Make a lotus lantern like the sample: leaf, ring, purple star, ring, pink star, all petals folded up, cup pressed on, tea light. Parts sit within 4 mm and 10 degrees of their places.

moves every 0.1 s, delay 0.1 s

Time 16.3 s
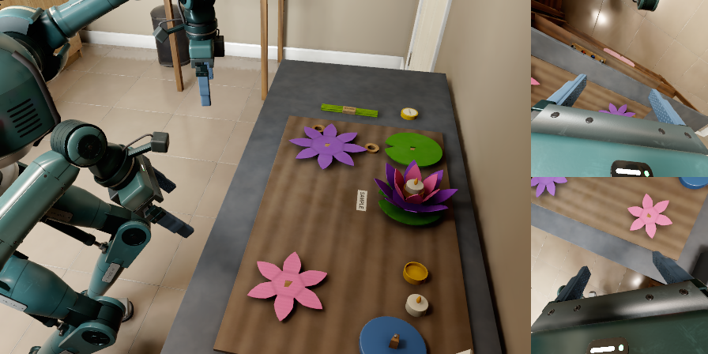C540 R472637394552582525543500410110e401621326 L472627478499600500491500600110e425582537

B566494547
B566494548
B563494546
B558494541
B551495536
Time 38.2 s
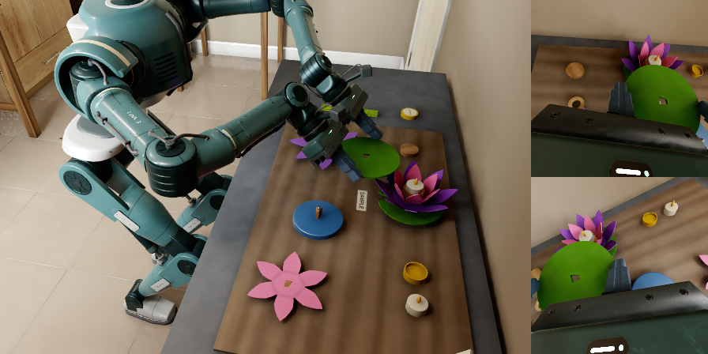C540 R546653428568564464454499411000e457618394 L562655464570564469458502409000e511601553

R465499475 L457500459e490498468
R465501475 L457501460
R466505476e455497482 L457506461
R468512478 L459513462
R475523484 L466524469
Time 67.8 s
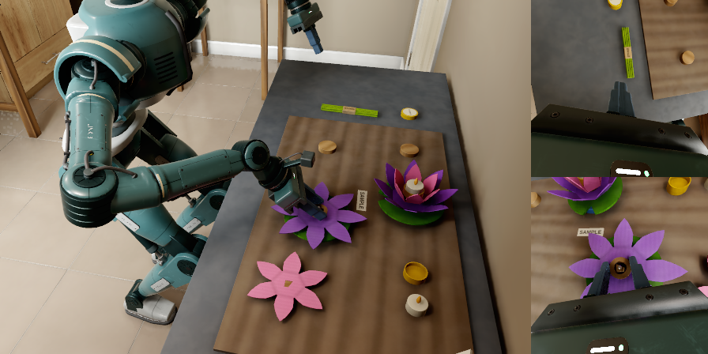C540 R531670425571571505507500400040e430620382 L538644563542587474447500415000e469603638

hold
hold
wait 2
R500494500
R500487499
R496480494
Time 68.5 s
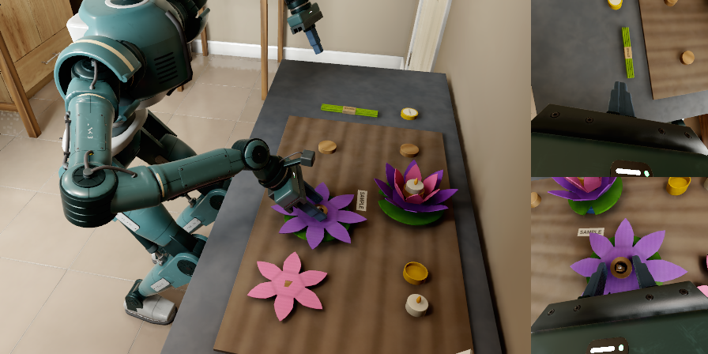C540 R531668425571571505507500400046e430620381 L538644563542587474447500415000e470603638

R490480487500501501540
R483484478501505504540
R477490470502509507540
R471495463502512509540
R467497459501513509500
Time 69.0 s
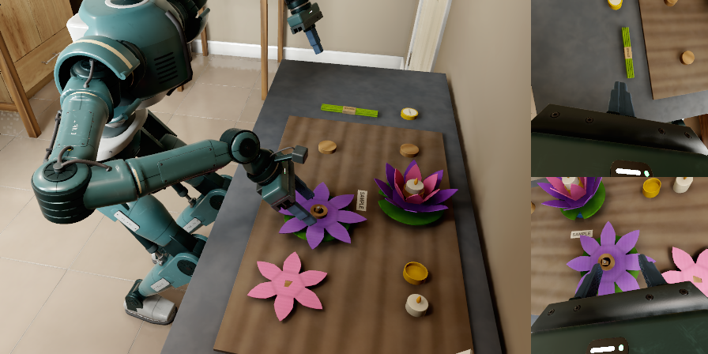C540 R522661412564576499495502400073e419616379 L538644563542587474447500415000e469603638

R466498458501512509500
R466499458501512509500
R468500460501514508500
R471503463500514508500
R477512470500509506500
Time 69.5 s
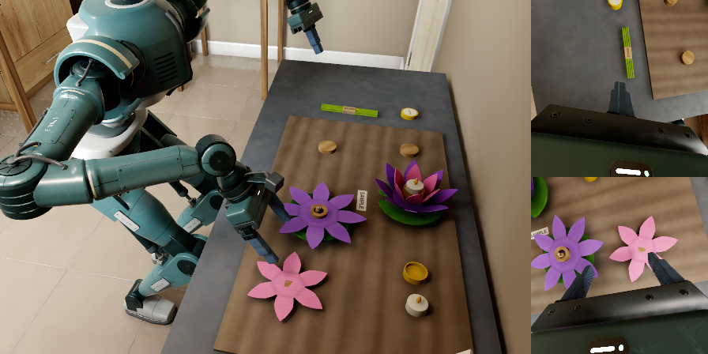C540 R505661390550585486471501404095e404613379 L538644563542587474447500415000e469603638

R484519479500504503500
R491521488
R497517496
R500510500
R500504501
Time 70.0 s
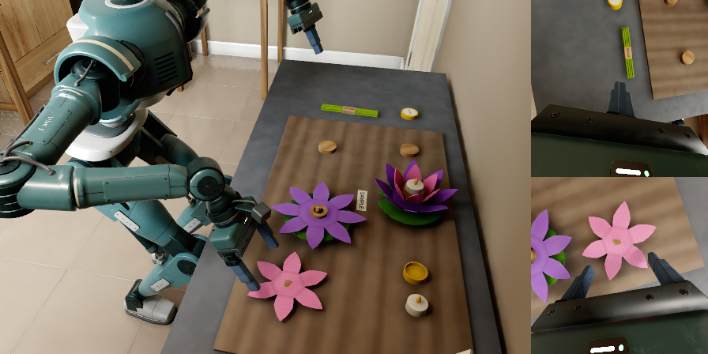C540 R501669384548587484468500405095e401613380 L538644563542587474447500415000e469603638

hold
hold
hold
R498504498
R497508496
R496513496
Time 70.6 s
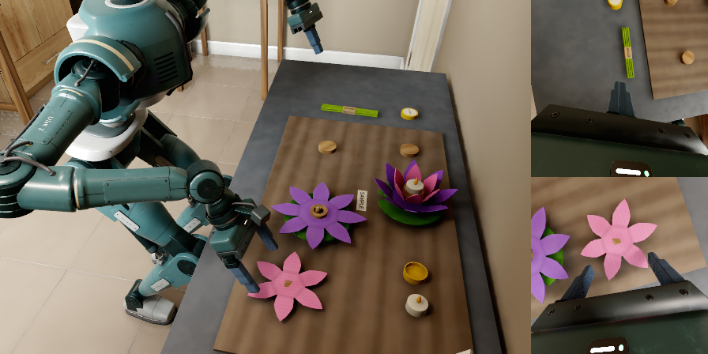C540 R500671383547587484468500405095e400613380 L538644563542587474447500415000e469603638

R497515497
R498513498
R500509499
R500505500
R500502500
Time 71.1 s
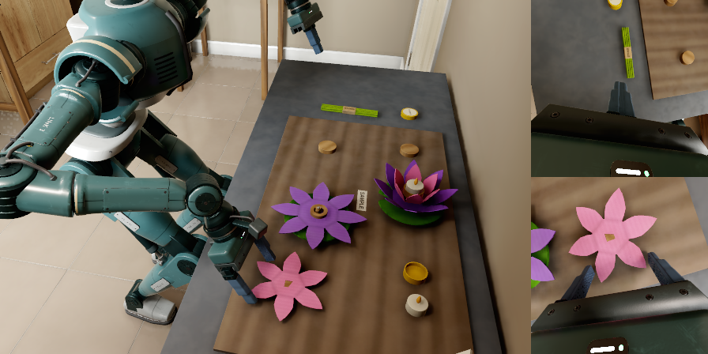C540 R499677382548587484468500405095e400614380 L538644563542587474447500415000e469603638

hold
R500500500500501500497
R500500500500501500496
R500500500500500500500
R500500500500499500497
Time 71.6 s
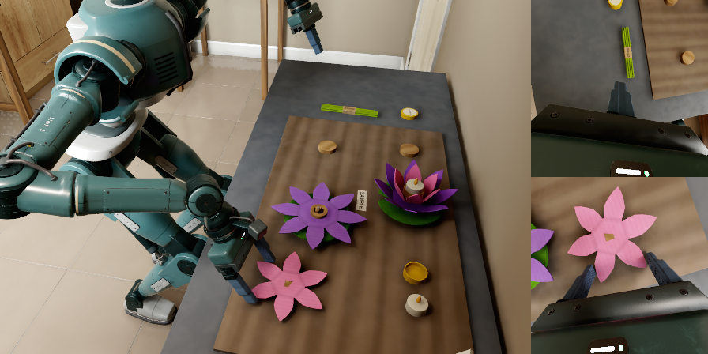C540 R499677382547587484467500405091e400614380 L538644563542587474447500415000e469603638

hold
R500500500500500500497
hold
R500500500500500500497
hold
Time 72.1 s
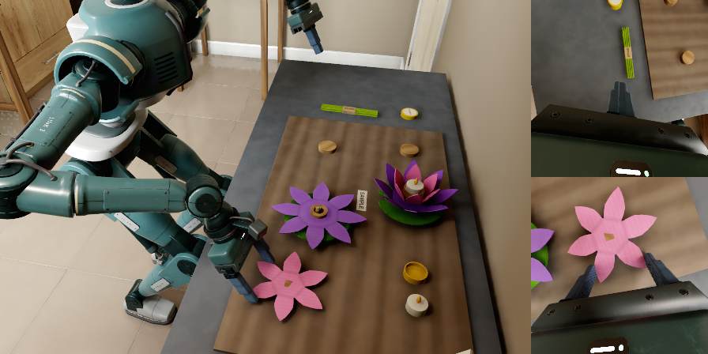C540 R499677382548587484468500405084e400614380 L538644563542587474447500415000e469603638

hold
R500499500
R500494501
R501488503
R506483514
R512481527
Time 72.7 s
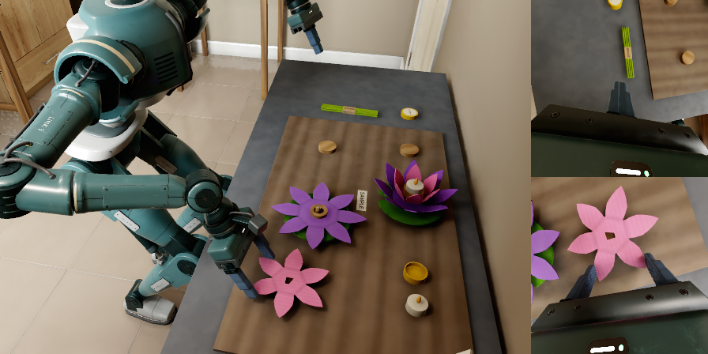C540 R500672384548587484468500405084e401613380 L538644563542587474447500415000e470603638

R517482538
R520485544500499500500e533502497
R521486547e538500498
R521487547500499500500e542499500
R521488548
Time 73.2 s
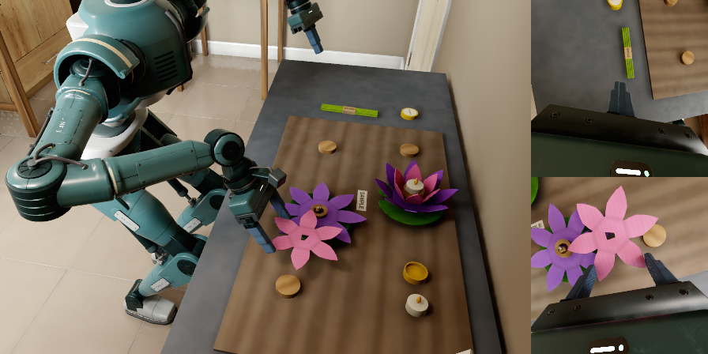C540 R510664408548586485469501405084e418614379 L538645563542587474447500415000e469603638

R520491546500498500500
R518499542
R514508533
R508513518500500500500
R503514506
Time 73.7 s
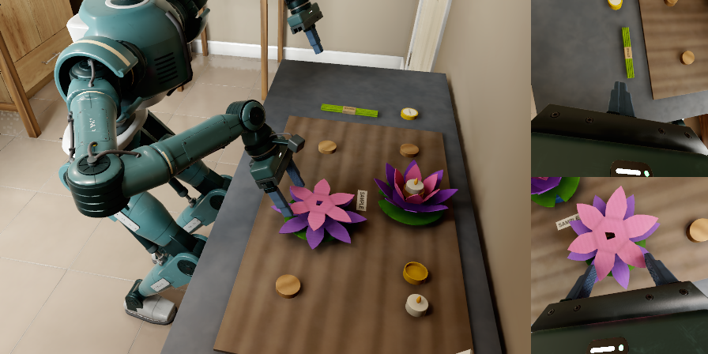C540 R517665427548587486471500404084e436616383 L538644563542587474447500415000e470603638

R500510501
hold
hold
hold
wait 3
R499502499500498500500
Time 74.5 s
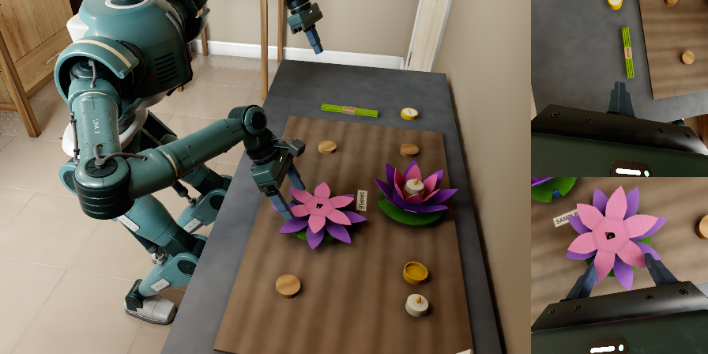C540 R517667427548587486471501404084e436617383 L538644563542587474447500415000e470603638

R498505499500496500500
hold
hold
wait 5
R500501500
R500503500500499500500
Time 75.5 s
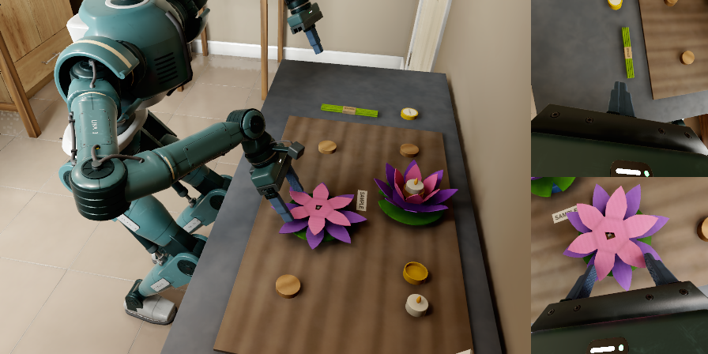C540 R517669427548587487474500403084e435617383 L538644563542587474447500415000e469603638

R500504501
R500503500
R500502500
R500501500500500500513
hold
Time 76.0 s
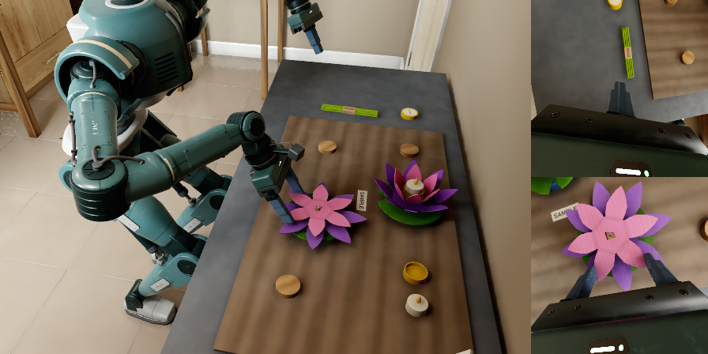C540 R517670427549587488475500403084e435618383 L538644563542587474447500415000e470603638

hold
hold
hold
hold
R500492500 L500501492499503500500
R501484499500501500460 L499502481498506501500e509491494
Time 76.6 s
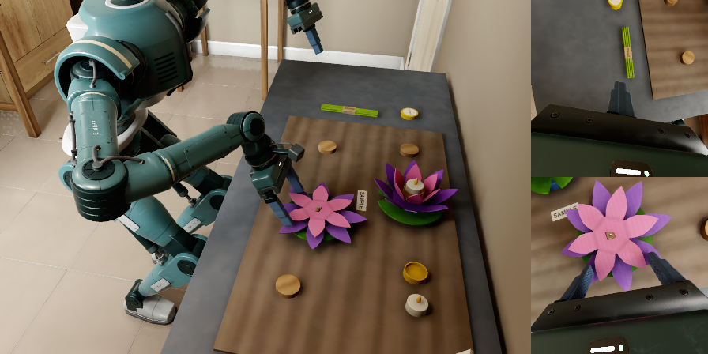C540 R517669427549587488475500403097e435618383 L538645562542587473446500416000e470603637

R505483499504507502460 L498503465497511501500
R509488498508514504460 L497504452496516501500
R510492498512522505460 L496506444495519501500
R508494499514527506460 L496505443494519501500
R507495500515529507460e517496506 L496504441493519500500e530491471
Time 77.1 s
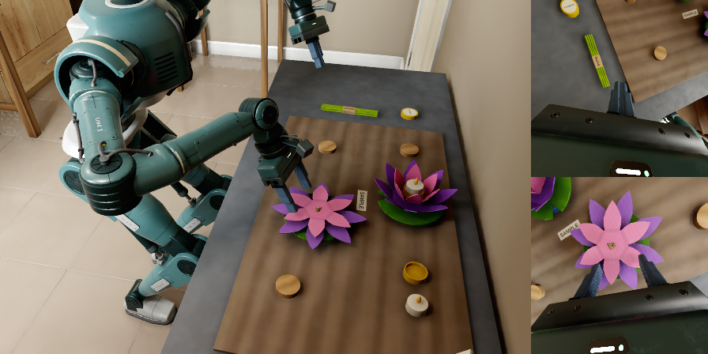C540 R520663426539592489448512416056e440616385 L537647538530585456425493434000e483597628

R508496499514530508464 L496504441493519500500e529493470
R508495498512531508500 L496504442492519499500e529500467
R509495499511531508500 L496504443491519498500e528507466
R509495499510531508500 L496504442491519498500e527511465
R508496499508531509500 L496504442491518497500e525513464
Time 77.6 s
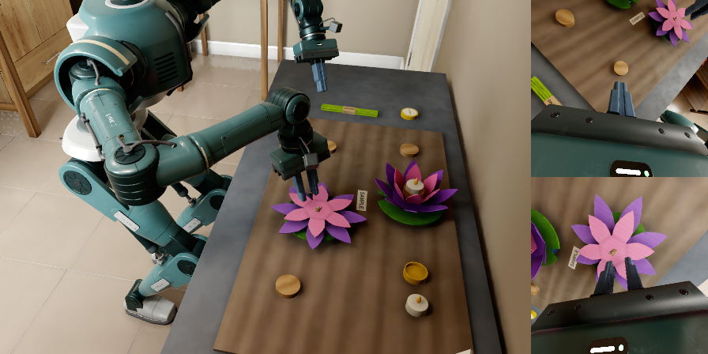C540 R525660426520598495410516460020e450614389 L536649507514577437407488465000e499598611

R507496499507532509500 L496504442490518497500e523517462
R507497499506531509500 L496503443489517496500
R509498498504528509500 L497503443489517496500
R510501498503523508500 L497504443489517496500
R507509499501514504500 L496505443488517495500
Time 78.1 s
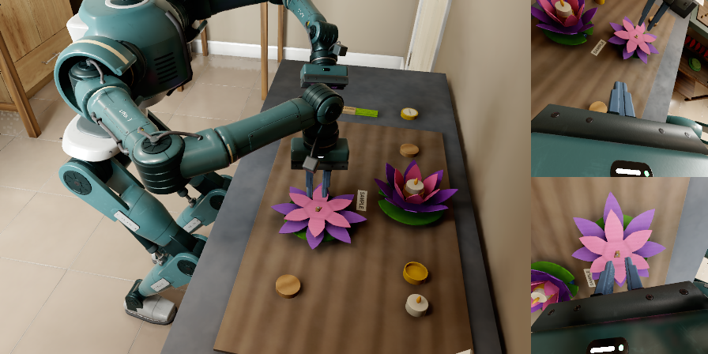C540 R529659425501600500401501512020e459614396 L535651477496563423400491498000e510610590

R503516499500505501500 L496506444487516494500
R501512500500500500500 L497512451488513495500
L498519462491509497500
L499522479495505498500
L500519492
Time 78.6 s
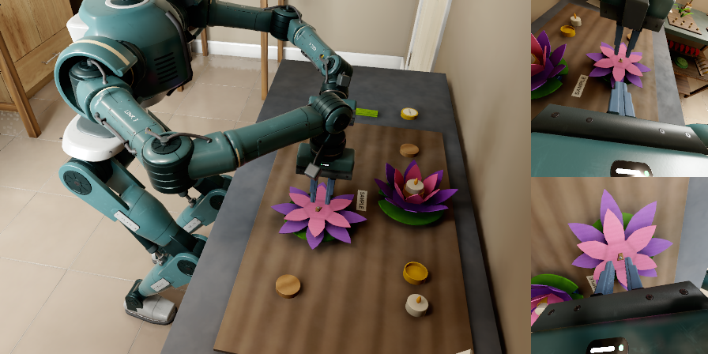C540 R530664425500600500401500517020e460615396 L533658454483550415402499519000e512627570

L501511499
hold
L500501501
hold
hold
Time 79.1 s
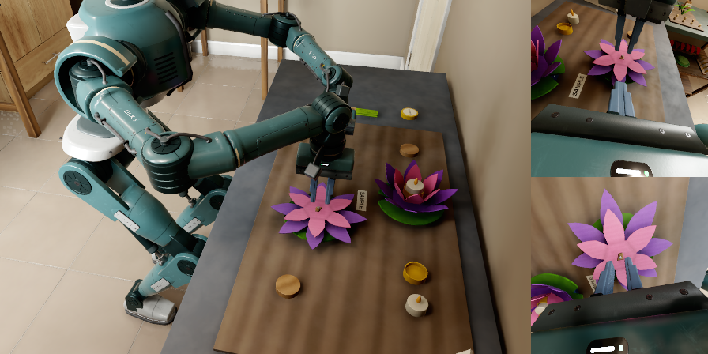C540 R530664425500600500401500516020e460615396 L534662454483550415402500519000e511629569

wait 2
R499506499
R499512499
R499515499
R500512500
R500507500
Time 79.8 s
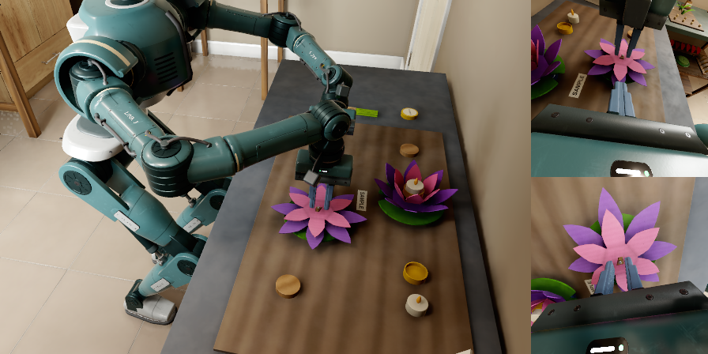C540 R530669425500600500401500516020e460618396 L534661454483550415402500519000e512629569

R500503500500500500480
hold
hold
hold
hold
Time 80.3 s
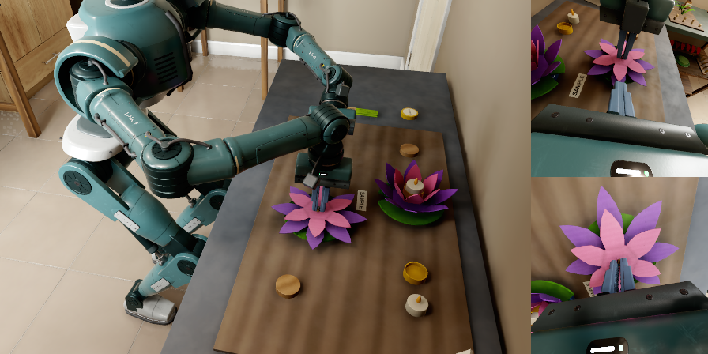C540 R529669425500600500401500516005e460618396 L534661454483550415402500519000e511629569

hold
R500499500 L500501500
R500496500500501500500 L501505500
R500492500 L501512500
R501489500500501500500 L501519502
R501490500500501500500 L501525504
R500493501500502500500 L501527504
